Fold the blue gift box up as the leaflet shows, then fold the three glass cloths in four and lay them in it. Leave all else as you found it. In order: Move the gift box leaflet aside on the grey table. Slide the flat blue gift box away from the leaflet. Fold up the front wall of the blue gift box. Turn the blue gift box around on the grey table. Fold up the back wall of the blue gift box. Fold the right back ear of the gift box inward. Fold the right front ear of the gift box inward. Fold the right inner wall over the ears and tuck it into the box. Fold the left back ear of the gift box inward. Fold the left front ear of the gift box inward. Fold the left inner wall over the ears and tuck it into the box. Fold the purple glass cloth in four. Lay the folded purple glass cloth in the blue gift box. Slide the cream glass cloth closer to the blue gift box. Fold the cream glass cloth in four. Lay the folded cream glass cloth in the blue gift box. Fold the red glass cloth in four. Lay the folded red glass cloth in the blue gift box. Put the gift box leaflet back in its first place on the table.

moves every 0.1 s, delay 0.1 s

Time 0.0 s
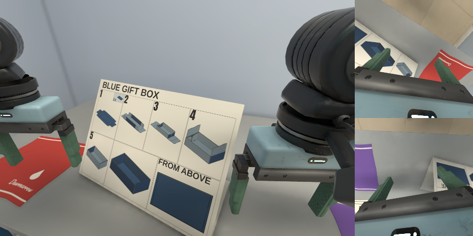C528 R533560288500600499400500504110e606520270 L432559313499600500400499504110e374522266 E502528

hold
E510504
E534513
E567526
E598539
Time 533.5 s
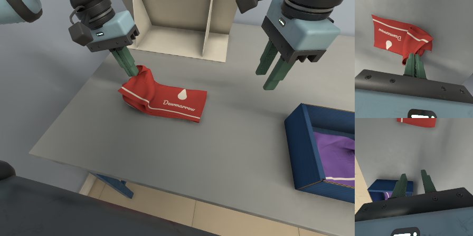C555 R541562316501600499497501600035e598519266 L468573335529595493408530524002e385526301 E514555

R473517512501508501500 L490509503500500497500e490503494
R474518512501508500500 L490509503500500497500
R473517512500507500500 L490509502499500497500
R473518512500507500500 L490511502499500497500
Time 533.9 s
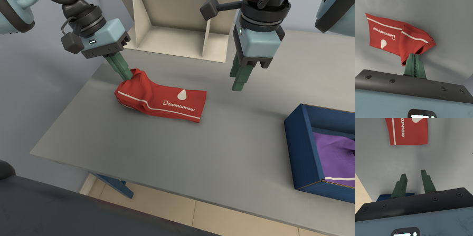C555 R529569322500600500510500600035e588521273 L463577337533594492409534524002e381529298 E514555

R473518512501508500500 L491511503499500497500
R474518511501507500500 L492511502499500497500
R477522509500505500500 L492511502499500497500
R481524508500504500500 L492511502500500497500
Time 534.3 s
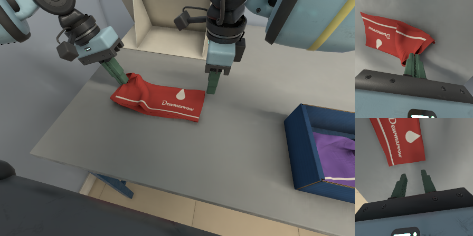C555 R517577327501600500521500598035e577525278 L459582338538592490411539523002e377532296 E514555

R487522505 L494509502500500498500
R493516502 L496506501
R498509500 L499503500500500499500
R500502500 L500501500
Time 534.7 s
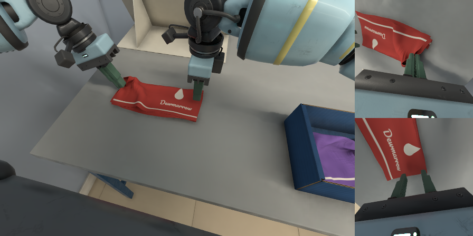C555 R511586329501600499524500597035e571530281 L457586338540591490412542523002e375535294 E514555

hold
hold
hold
R500502500 L499501500500500501500
R500504500 L499502500500500502500
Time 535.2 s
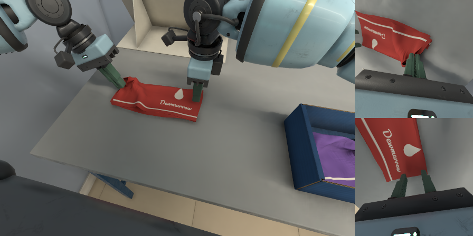C555 R511587329501600500524500597035e571531281 L456587338541591490412542523002e375535294 E514555

R500506500500501501500 L499503501500500503500
R500507500 L499503501500500503500
R500508500 L498503500501500504500
R500507500 L498503500501499504500
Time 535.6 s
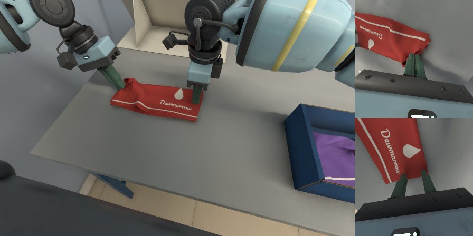C555 R511589329500600500525500597035e571532281 L456588338537592490410538523002e376535295 E514555

R500506500 L499503500500499503500
R500504500 L499502500500500502500
hold
hold
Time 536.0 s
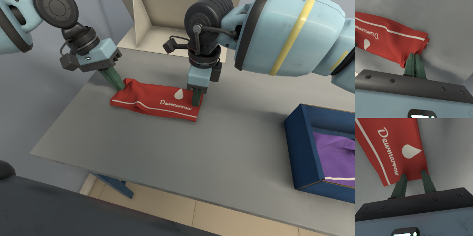C555 R511592329500600500525500597035e571533281 L455589338533594491409534523002e377534295 E514555

L500501500
R500500501 L500501501
R500500503 L500500503
R501500505 L501500506
R502500508 L502500509
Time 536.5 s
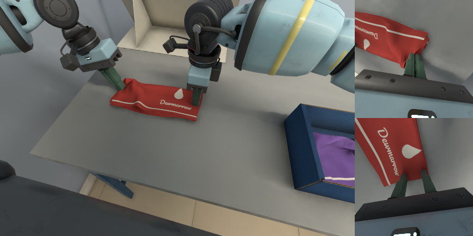C555 R511592330500600500525500597035e571533281 L455589339533594491409534523002e377534296 E514555

R503500511 L503500511
R503500512 L502500512
R503500512 L502500512
R503500512 L503500512e508497506
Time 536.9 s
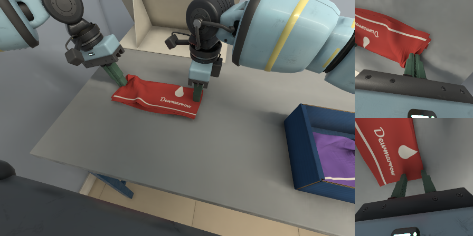C555 R512592334500600500525501597035e569534281 L456589343533594491409534523002e380535298 E514555

R503500512 L503501512e507498505
R503500511 L502500512e507499505
R503500511 L502500512e507500505
R503500512e492498501 L502500512e509499504
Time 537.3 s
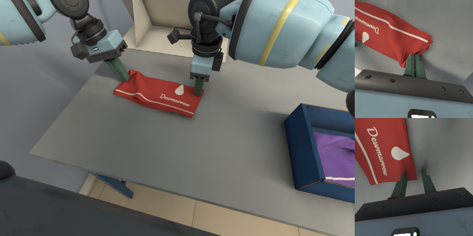C555 R514591339500600499525501597035e565534282 L457589349533594491409534523002e383534300 E514555

R503500512 L502501511
R503499513 L503500512
R503501512 L503501511
R502500509 L502500509
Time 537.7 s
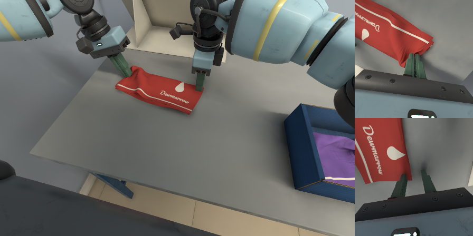C555 R515591344500600499525501597035e561534283 L458589354533594491409534523002e387534303 E514555

R501500506501500500500 L501500506
L500500503
L500500501
hold
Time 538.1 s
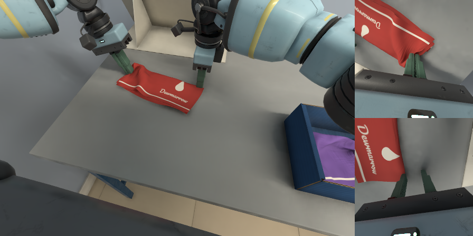C555 R516591347500600500525500597035e558535283 L459589357533594491409534523002e389534304 E514555

hold
R501493499 L501496499500500501500
R502485498 L501490498501500502500
R504476496 L502484497501500504500
R506472494 L502481495501500505500
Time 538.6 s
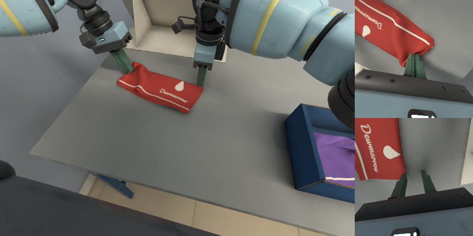C555 R516588347500600500525500597035e559533283 L459587356531595492408532523002e389533304 E514555

R512474491 L502481495501500506500
R516478488 L502480495501500506500
R521481486 L502480495501500506500
R522484485 L502480494501500505500e504485499
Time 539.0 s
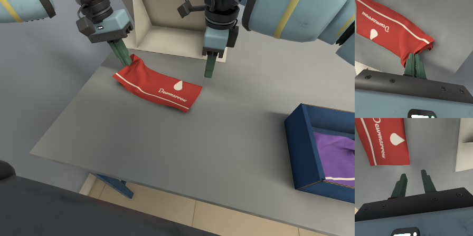C555 R521577343500600500525500597035e567527281 L460578354523597494406524523002e391528305 E514555

R522485485 L502480494501501505500e505483499
R523484485 L501480494501501505500
R523485485 L500481494501500505500
R523484485 L500480494501500505500
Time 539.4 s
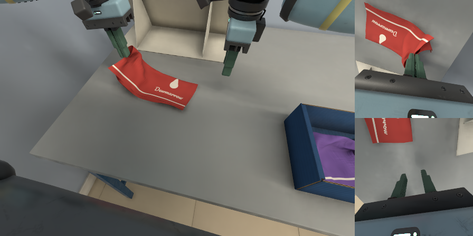C555 R531570336500600500525500597035e580523277 L461569352516599495404516524002e393522304 E514555

R523485484 L501480493501500505500
R523485485 L501480494501500505500
R523485485 L500480494501500505500
R523487484 L500480494501500505500
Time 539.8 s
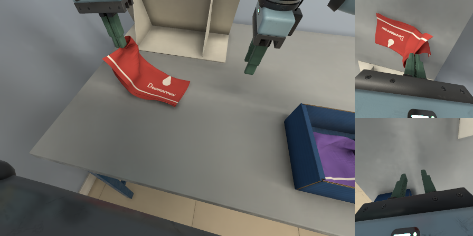C555 R541563330500600501525499597035e591520271 L461560349508600497403509524002e396517304 E514555

R524490483 L500480494501500504500
R526494483 L499480494501500504500
R526497483e523499483 L497480495501500503500
R526499483e522498482 L496480496501500502500
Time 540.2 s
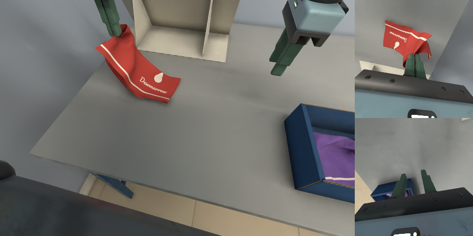C555 R551559322500600501525500597035e601518264 L460551347502600499403502524002e398512303 E514555

R526500483 L495480496
R526501482 L494480496500500501500e500489495
R526500482 L493480497e499490495
R526500483 L493480498e500491496
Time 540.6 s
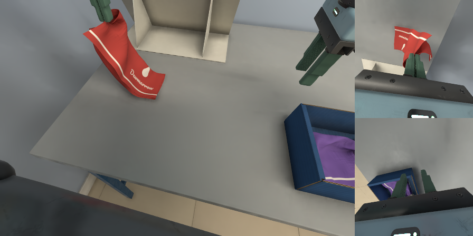C555 R563559314500600501525500597035e611519255 L458542345500600500403500524002e398508302 E514555

R526500483 L493481498
R526500482 L492481497
R526500482 L492480497
R525500484 L493481498
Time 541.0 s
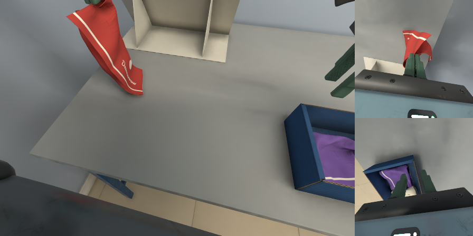C555 R574559306500600501525500597035e619520246 L455534344500600500403500524002e397505300 E514555

R520500487 L495485498
R514501491 L497490499
R507501495 L498495500
R502500499
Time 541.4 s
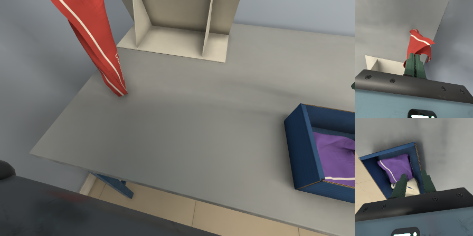C555 R583559300500600500525500597035e625522238 L453527343500600500403500524002e397502299 E514555

hold
L500500500
hold
hold
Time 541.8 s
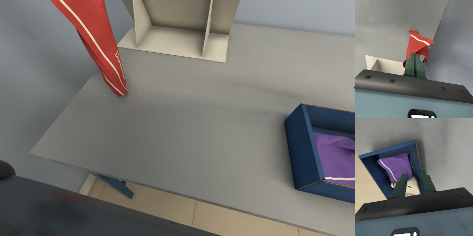C555 R584559300500600500525500597035e625522238 L453527343500600500403500524002e397502299 E514555

hold
hold
hold
hold
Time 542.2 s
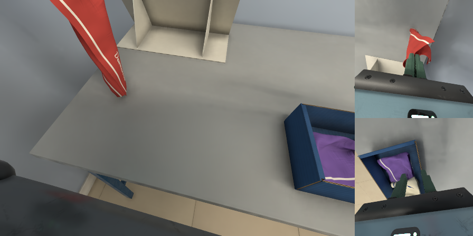C555 R584559300500600500525500597035e625522238 L453527343500600500403500524002e397502299 E514555

hold
hold
hold
hold
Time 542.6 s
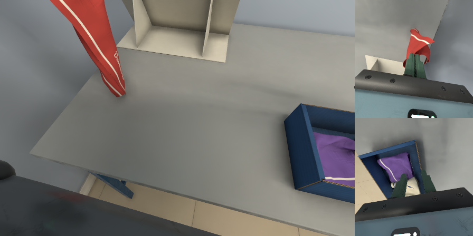C555 R584559300500600500525500597035e625522238 L453527343500600500403500524002e397502299 E514555

hold
hold
hold
hold
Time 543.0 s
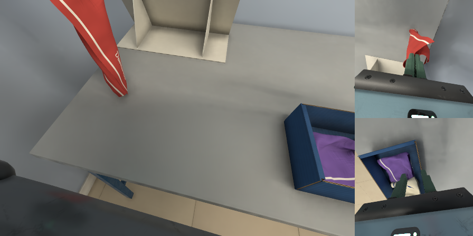C555 R584559300500600500525500597035e625522238 L453527343500600500403500524002e397502299 E514555

hold
hold
hold
hold
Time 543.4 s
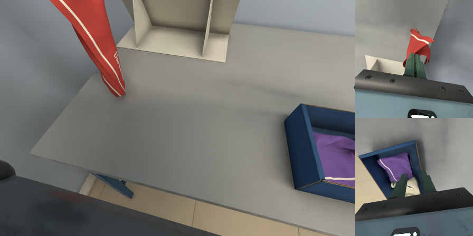C555 R584559300500600500525500597035e625522238 L453527343500600500403500524002e397502299 E514555

hold
hold
hold
hold
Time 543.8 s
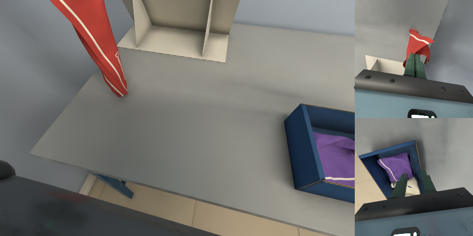C555 R584559300500600500525500597035e625522238 L453527343500600500403500524002e397502299 E514555

hold
hold
hold
hold
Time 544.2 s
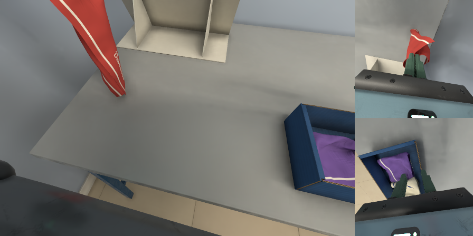C555 R584559300500600500525500597035e625522238 L453527343500600500403500524002e397502299 E514555

hold
hold
hold
L500501500
L499505500
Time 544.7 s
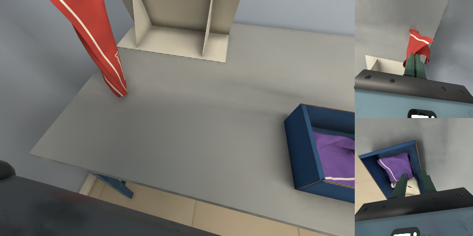C555 R584559300500600500525500597035e625522238 L453527343500600500403500524002e397502299 E514555

L498510500
L502514499
L508516498e499503501
L512516498
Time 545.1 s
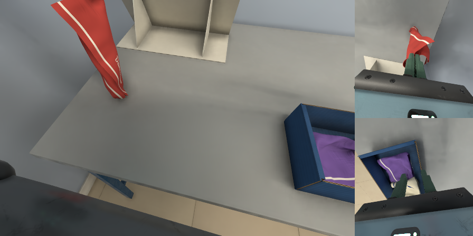C555 R584559300500600500525500597035e625522238 L453531343500600500403500524002e396504299 E514555

L515515497
L515515496
L515514496500500501500
L515515496500501502500
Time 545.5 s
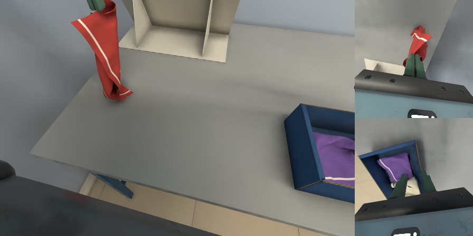C555 R584559300500600500525500597035e625522238 L459538341500600500403500524002e397505300 E514555

L515516496501500503500
L514515497501500503500
L514515497501500503500
L514515497501500503500
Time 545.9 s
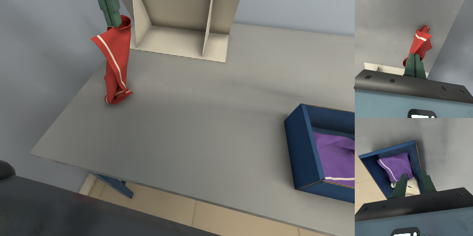C555 R584559300500600500525500597035e625522238 L465544340496600501403496525002e402507303 E514555

L514515496501500503500e512499504
L514515496500500503500e512500504
L514515496500500502500e513501505
L514515497501500502500
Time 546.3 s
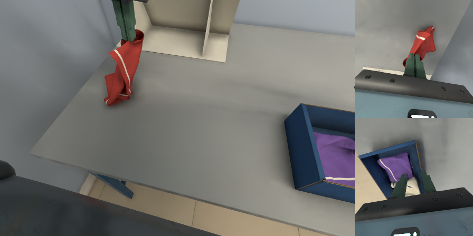C555 R584559300500600500525500597035e625522238 L471551338491600502403491524002e407507305 E514555

L514515497501500503500
L514515497501500503500
L515515497501500503500
L515515496500500503500
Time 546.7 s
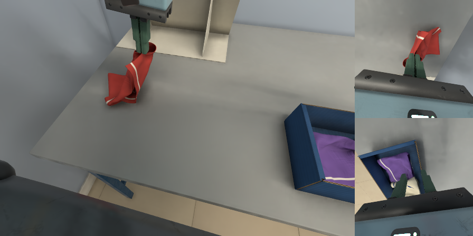C555 R584559300500600500525500597035e625522238 L477558337487599503404487524002e413508307 E514555

L514515496500500503500
L514515496501500504500
L514514497501500504500
L515514496501500504500
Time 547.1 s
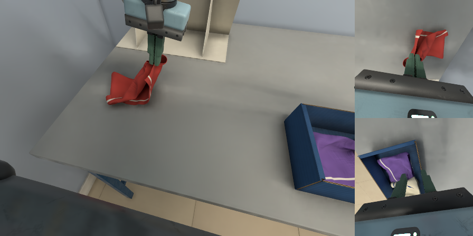C555 R584559300500600500525500597035e625522238 L484564335482598504405481524002e420510309 E514555

L515514496501500504500
L515514496502500505500
L515513496501500505500e524501501
L515513496501500504500
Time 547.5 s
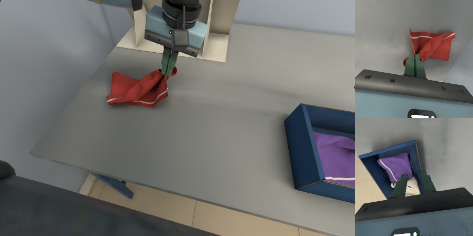C555 R584559300500600500525500597035e625522238 L490571333475597506406474524002e429512311 E514555

L515513496501500504500
L515514497501500505500
L516514497501500505500
L516513496501500504500
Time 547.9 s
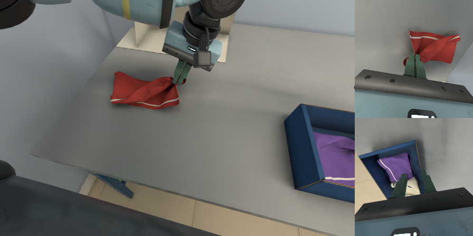C555 R584559300500600500525500597035e625522238 L497577332468595507408468523002e440514311 E514555

L515512496502500504500
L516512496502500505500
L517511495501500505500
L517511495501501505500
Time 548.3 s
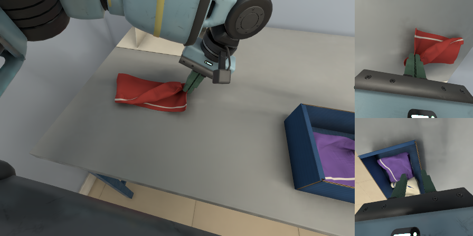C555 R584559300500600500525500597035e625522238 L504582330462592509411461522002e451518310 E514555

L516510496501501505500
L513508497501500504500
L509506498501500503500
hold
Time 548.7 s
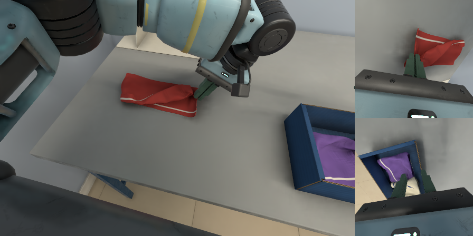C555 R584559300500600500525500597035e625522238 L511586328455589511414454522002e461521307 E514555

hold
hold
hold
L501499499500500500514
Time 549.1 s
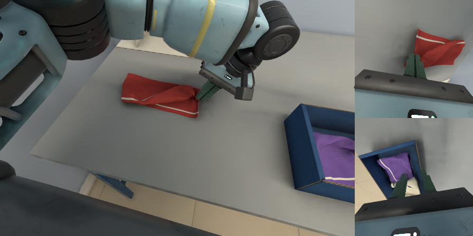C555 R584559300500600500525500597035e625522238 L512587328454588512415453522002e463522307 E514555

L501499500500500500526e503496498
L501498500
L501498500500500500512
L503497499
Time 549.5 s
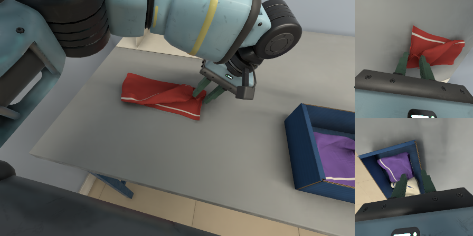C555 R584558300500600500525500597035e625522238 L512586328454588512414453522028e463521306 E514555

L504496499
hold
hold
hold
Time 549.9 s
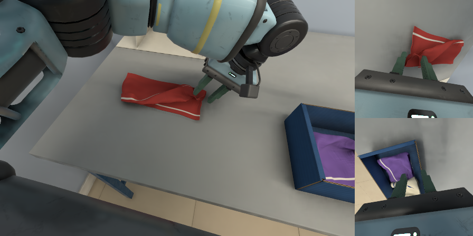C555 R584558300500600500525500597035e625522238 L513585327454588512414453522036e464520306 E514555

L502497499499500497500
L504494499498500494500
L505490499498499491500
L505488499498500489500
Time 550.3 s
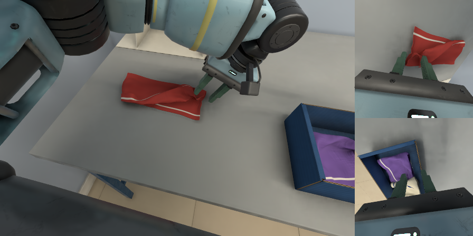C555 R584558300500600500525500597035e625522238 L514584327458590510412457522036e463520306 E514555

L500485500497500489500
L494483502497500490500
L489483503498500491500
L487483503498500493500
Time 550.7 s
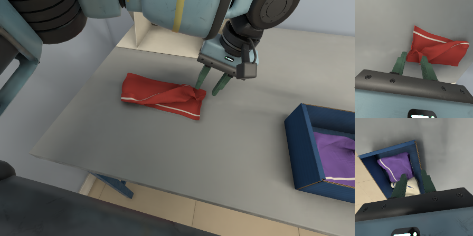C555 R584558300500600500525500597035e625522238 L514577327473596506407473524036e453517309 E514555

L486483504498500494500
L486485504499500494500e473491501
L484488504499500494500e474492501
L482491505499500495500
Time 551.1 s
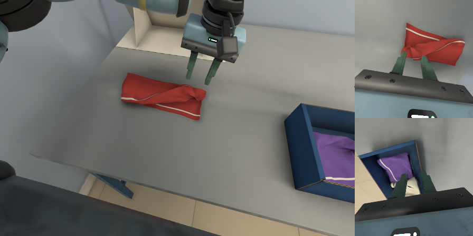C555 R584558300500600500525500597035e625522238 L508570329484599504404483524036e442513310 E514555

L480494506499500496500
L479496507499500496500
L479496507499500497500
L479497506499500497500
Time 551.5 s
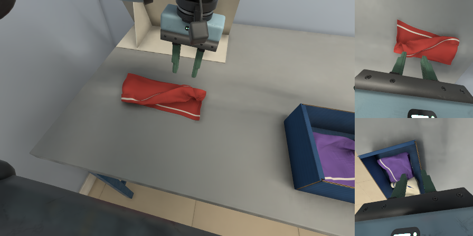C555 R584559300500600500525500597035e625523238 L500568331491600502404490525036e430513311 E514555

L479497506499499497500
L479497506499500497500
L479497506499500497500e477499496
L480497506499500497500
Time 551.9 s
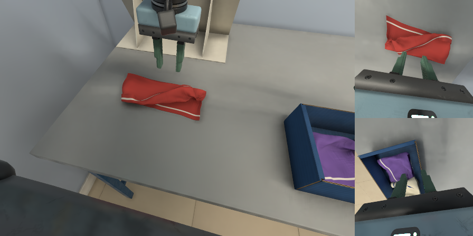C555 R584559300500600500525500597035e625523238 L490566334496600501403495525036e419515311 E514555

L484497505499500497500
L489498503
L495499502
hold
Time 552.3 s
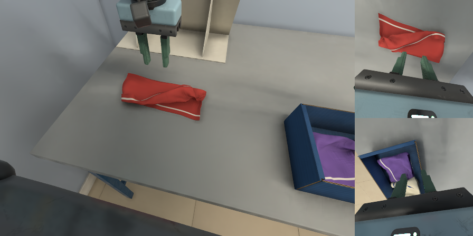C555 R584559300500600500525500597035e625523238 L483565336500600499403500525036e412515309 E514555

hold
hold
L500502501500504500497
L501505502500508500494
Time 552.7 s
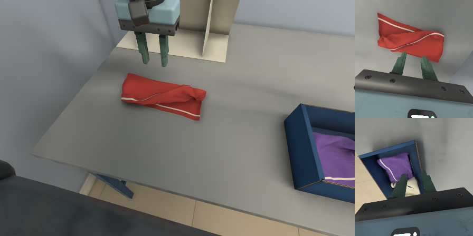C555 R584559300500600500525500597035e625523238 L483565336500600499403500525036e411515309 E514555

L503507503500512500500
L504508504500515499497
L504508504500516499500
L503509504501516500496
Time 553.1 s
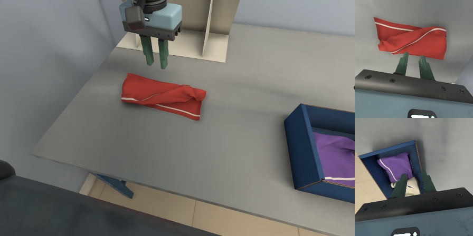C555 R584559300500600500525500597035e625523238 L484568338500600499409500541027e412517310 E514555

L503508505501516500500e504504502
L503508504500516500497e505503502
L504509504500516500500e504505502
L504509504500517500496e505504502
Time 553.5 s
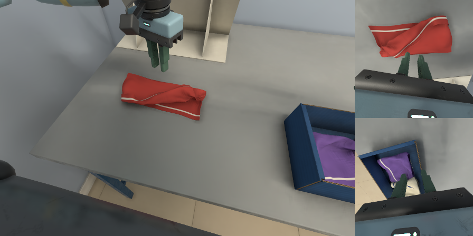C555 R584559300500600500525500597035e625522238 L486571340500600500422500562020e414519311 E514555

L503508504500516500500
L503508504500516500497
L503509504500516499500
L504509504500516499497
